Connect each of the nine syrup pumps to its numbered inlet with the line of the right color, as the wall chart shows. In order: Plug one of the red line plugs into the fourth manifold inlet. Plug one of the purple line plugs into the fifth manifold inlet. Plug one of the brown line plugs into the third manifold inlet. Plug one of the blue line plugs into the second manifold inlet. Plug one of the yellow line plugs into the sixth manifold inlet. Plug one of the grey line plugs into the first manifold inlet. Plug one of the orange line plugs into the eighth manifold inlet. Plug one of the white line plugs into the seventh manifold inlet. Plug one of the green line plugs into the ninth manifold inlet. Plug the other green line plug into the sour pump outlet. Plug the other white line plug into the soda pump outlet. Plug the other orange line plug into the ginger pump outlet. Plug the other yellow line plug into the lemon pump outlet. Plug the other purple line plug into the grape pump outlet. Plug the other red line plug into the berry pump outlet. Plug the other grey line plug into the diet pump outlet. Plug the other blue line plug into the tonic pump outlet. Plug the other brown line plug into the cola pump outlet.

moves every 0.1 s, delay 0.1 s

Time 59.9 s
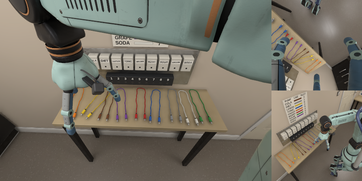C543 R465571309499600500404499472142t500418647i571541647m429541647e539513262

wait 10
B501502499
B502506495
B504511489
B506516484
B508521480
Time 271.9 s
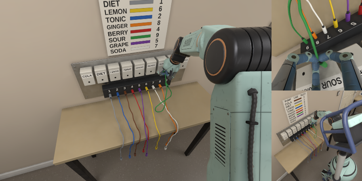C543 R546621412488590542429462560001t500496632i511506630m491502631e548532304

R502495494t500479502i510507504m488510503
R503490490500501500500t500488501i509505503m489510504
R506489480500503501500t500496500i503502501m495504501
R511490468499505503500t500501500m500501501
R519491455497508504500i499499500m501499500
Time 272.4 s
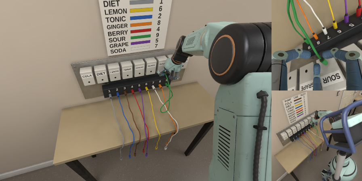C543 R548618405488590543432462562033t500476633i521512633m479513633e549526296

R525492446495510503500t500501500
R530494443493510503500
R532497445492509503500
R534502446491509503500
R533508448490509504500
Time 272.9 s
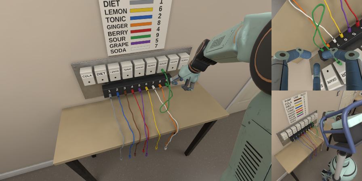C543 R563615376489593536446464576031t500477633i520511633m480512633e551516277

R532519451490513507500
R533530455491517510500
R532538459492521512500
R531543461492524513500
R528544464493526514500
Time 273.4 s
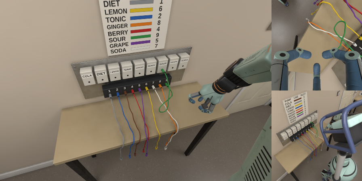C543 R580629351481595526479470593031t500477633i520511633m480512633e557517277

R526547464494528515500
R521549466493528516500
R515550471493527518500
R509555476493526521500
R504556484495524523500
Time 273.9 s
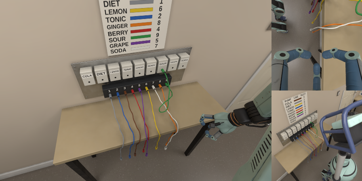C543 R592656333465589529536484592031t500477633i520511633m480512633e579528290

R499559490498522526500
R496561496501521527500
R495564501503520525500
R495563504506518522500
R495566507509516519500
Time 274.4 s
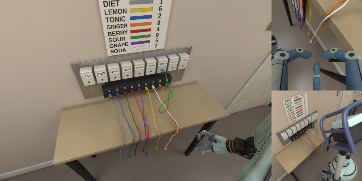C543 R589689330441566547569512571031t500477633i520511633m480512633e613567303

R497564509511513515500
R496563511513509510500
R493563513516506506500
R488563514520503504500
R482560513522501502500
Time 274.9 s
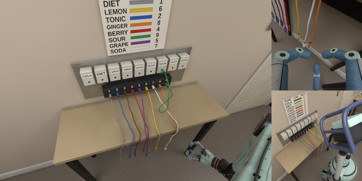C543 R586724336438536570578514562031t500477633i520511633m480512633e620620305

R474557508523499502500
R468551501523498503500
R470537495518498504500
R475524492512499503500
R486511496506500502500
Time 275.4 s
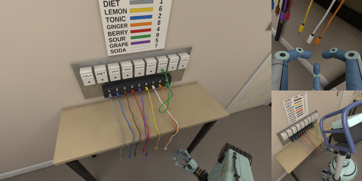C543 R572748337435504576575495565031t500477633i520511633m480512633e604661297

R495503499
hold
R500500500
hold
hold
R496493503500500499500
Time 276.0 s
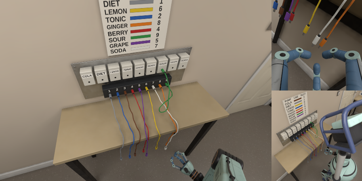C543 R570750336435501576576494565031t500477633i520511633m480512633e602663297

R491485505
R486479509500500499500
R482476512
R479481517501499499500
R478489521501499498500
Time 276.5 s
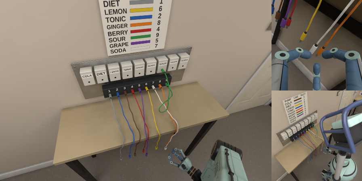C543 R563741341435503576576492565031t500477633i520511633m480512633e599652309

R482495519
R487497514
R493499508
R498500502
hold
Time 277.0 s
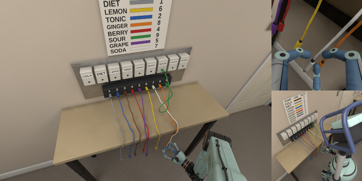C543 R556739349435503576575491565031t500477633i520511633m480512633e593650314

hold
Rt500505500i495498500m505497500
R500499500500501500500
Ri495497500m505497500
Rt500504500i495497500m505497500
Ri495497500m505497500
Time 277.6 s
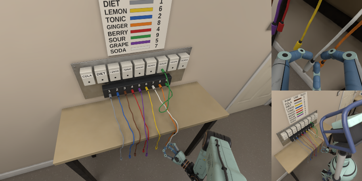C543 R556738349435503576576491565020t500482633i515509633m484509633e593650315

Rt500504500i495497500m505497500
Rt500504499i495497499m505497499
Rt500505499i495497499m505497499
Rt500500499i495497499m505497499
Ri495497499m504497500
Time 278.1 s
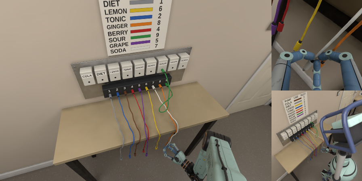C543 R556738349435503576576491565008t500486633i509506633m492506633e593650315

Ri495497499m504497500
Ri495497499m504497500
Ri494497499m505497499
R500500499i494497498m505497499
R501496498t500502499m503498498
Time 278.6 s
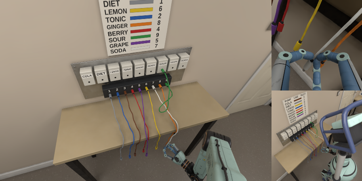C543 R556738349435503576576491565004t500483634i507503635m495503634e593650315

R503492497t500509495i489494491m510495492
R505486495t500513492i484492485m515492486
R506483492i485492486
R505489494m514492488
hold
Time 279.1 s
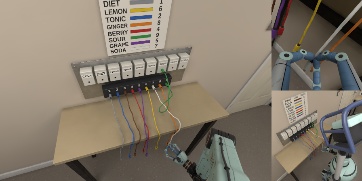C543 R558732346436503576576491564001t500485633i506502634m496502633e597644315

R500500500
hold
hold
R510494491496500500500
R520486482492500499500
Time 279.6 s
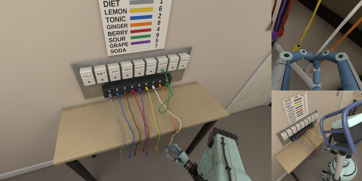C543 R558732345435504576576491565001t500485633i506502634m496502633e600643314

R525473478488501496500t500511493i484492486m515491487
R523460479484501493500t500513491i481491483m517490484
R514450484482499488500t500515489i479490480m520489480
R504444489483496484500t500517488i477489477m522488478
R495441492488489481500t500519486i475488474m523487474
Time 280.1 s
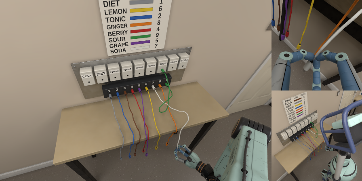C543 R569713335439533572576498565001t500486632i506502634m496502633e613603314

R491442493493481480500t500520484i474486470m525486471
R491446494497476479500i474486471
R494450494501474478500t500519485
R497455495503473477500
R501460496504473477500
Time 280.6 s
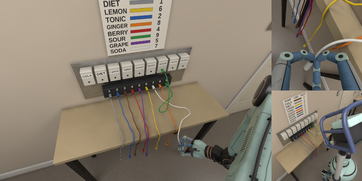C543 R566685331437563547543478587000t500487632i506502633m496502633e596556310

R505462498506473476500i474486471
R508463500507474476500
R510464503508474477500
R512464508509474478500
R512463514510473478500
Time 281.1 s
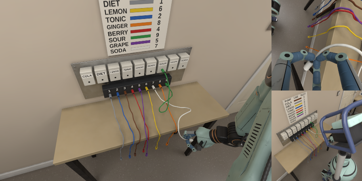C543 R570666331452583529485460591000t500487632i505502633m496502633e574529295

R512462518511472479500
R510462522511472482500i474486471
R509461526510471484500t500517488i477488477m522487477
R507461528508470485500t500513491i481490483m519490483
R506461529506470486500t500511493i484492487m516491487
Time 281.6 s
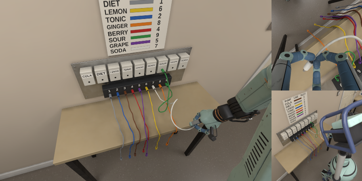C543 R576645342470592525429461558000t500487632i505502633m496502633e560519282

R508461529504469487500
R510461530503469486500t500513491i482490483m518490483
R513461532502470485500t500515489i479489480m521488480
R516461535501473484500t500517487i477488477m523487477
R517468542501477485500t500519485i476487473m524486473
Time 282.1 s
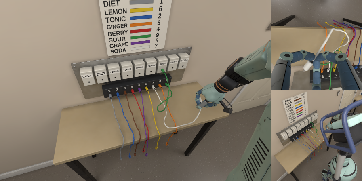C543 R582623359484597517402483506000t500486633i505502634m495502633e557519282

R516479548501482488500t500520483i474486470m526485470
R511494553501488493500
R506505555502492497500t500520484
R499510557503493498500
R492511554502493498500
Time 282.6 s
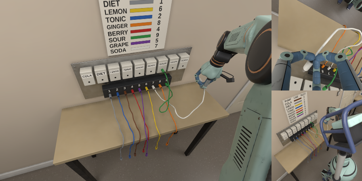C543 R589617386495599515402498479000t500487633i505502634m495502633e562530301

R489511545502493499500
R490509530502495499500
R494505515
Rt500519485i475487473m525486473
Rt500516488i479489479m522488479
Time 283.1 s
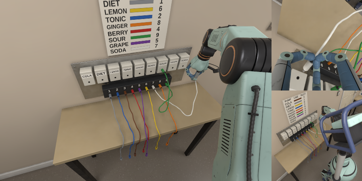C543 R584621403496599516405501470000t500487633i505502634m495502633e563540311

Rt500512492i483491485m517491485
Rt500510493i485492487m515492487
hold
R499499503499500500500
R496498512495499499500
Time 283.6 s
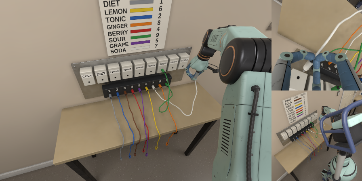C543 R584621404496598517405501470000t500486633i505502634m495502634e563540312

R493498521492499498500
R493499523494500499500t500512492i484491486m517491486
R495499519t500514490i482490483m519490483
R496499514t500513491i483491484m518490484
R496500512t500511493i485492487m516492487
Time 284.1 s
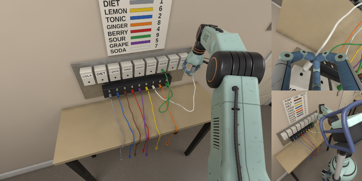C543 R582620413497600508405500470000t500486633i505502634m495502634e563555323

R497502509
R498502507
R498501505
R498501504
R499500504
